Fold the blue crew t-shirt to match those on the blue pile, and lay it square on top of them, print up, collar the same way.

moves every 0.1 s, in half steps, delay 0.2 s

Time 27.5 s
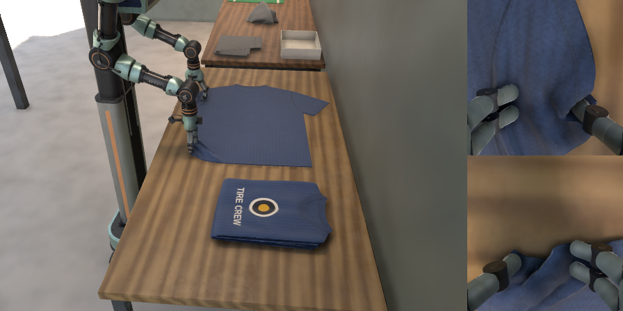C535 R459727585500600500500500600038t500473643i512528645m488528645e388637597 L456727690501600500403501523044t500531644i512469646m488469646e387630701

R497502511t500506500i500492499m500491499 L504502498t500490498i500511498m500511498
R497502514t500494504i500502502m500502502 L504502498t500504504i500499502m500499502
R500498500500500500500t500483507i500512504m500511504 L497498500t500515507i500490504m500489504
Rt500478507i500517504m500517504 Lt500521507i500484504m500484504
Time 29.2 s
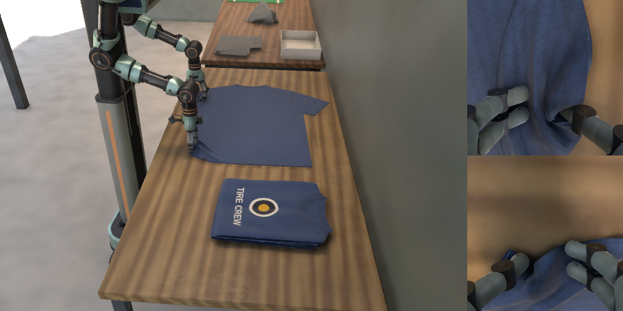C535 R460727585500600500500500600031t500478644i512525646m488527645e388637597 L456727690500600500403500523023t500519643i512479645m488479644e387630701

Rt500499501m500499501 Lt500502501i500499501
Ri500500501m500500501 Lt500502501i500499501
Rt500498501 Lm500499501
Rt500499501 Lt500502501
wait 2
Li500498501m500498501
R498504496i500499500 L499504499t500502501
R498504493t500502500
R498504490t500507498i500496499m500496500 Lt500500501i500500501m500500501
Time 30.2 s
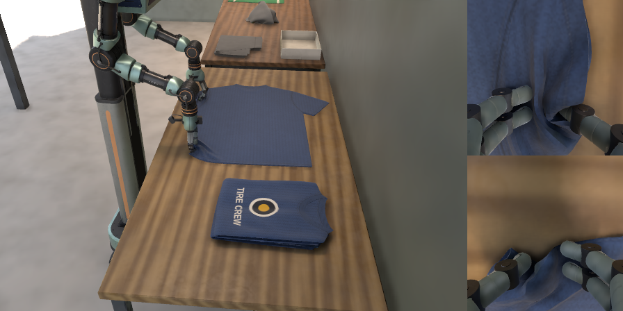C535 R460727585500600500500500600029t500478645i512523646m488524646e388637597 L456727690500600500403500523024t500521645i512480646m488480646e387630701

Rt500514495i500490497m500490498 Lt500498499i500501500m500501500
Rt500520491i500484495m500484495 Lt500492498i500505499m500506499
Rt500515494m500486496 Lt500488496i500509498m500509498
R501504499t500506499i500493499m500493499 Lt500491497i500507498m500507498
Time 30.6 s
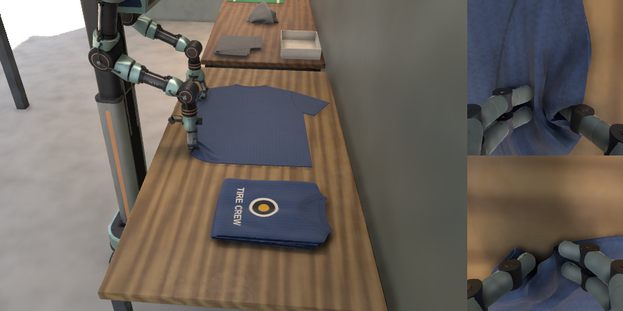C535 R459727584500600500500500600019t500484643i512519645m488522645e387637596 L456727690500600500403500523023t500521645i512480646m488480646e387630701

R500502500t500498503i500499501m500499501 Lt500496499i500504499m500504499
R499502499t500496504i500501502m500501502 Lt500501501i500500501m500500501
R499504499t500495503i500502502m500502502 L500502500t500503502i500498501m500498501
Rt500496502m500503502 Lt500504502i500498502m500498502
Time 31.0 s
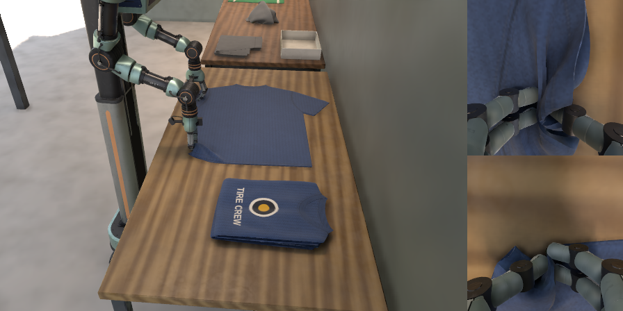C535 R460727584500600499500501600000t500494641i512510643m488512643e388637596 L456727690500600500403500523007t500511642i512487644m488488644e388630701

Rt500497502i500503502m500503502 L500504500
Li500498502m500497502
Rt500497501i500503502m500504502 Lt500503501i500497501
R499506501t500494501i500505502m500505502 Lt500504502i500496502m500496502
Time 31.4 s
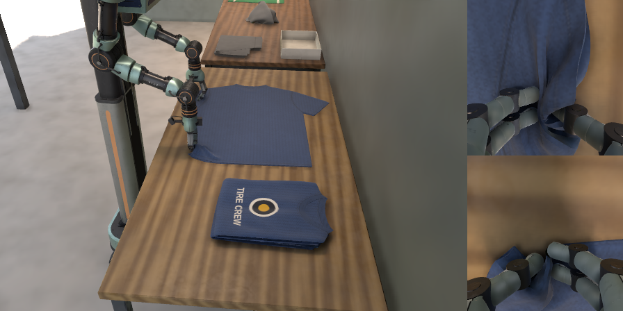C535 R460727584501600499500501600005t500490644i512511644m488512644e388637596 L456727690500600500403500523010t500514644i512487645m488487645e388630701

Rt500492501i500507502 Lt500505502i500495502m500495502
R499504501t500492501m500506502
Rt500493502i500508503m500506503 L500504500t500505502i500494502m500494502
Rt500497502i500505503m500505503 Lt500503502i500496502m500496502
Rt500502500i500501501m500502502 Lt500499500i500499501m500499501
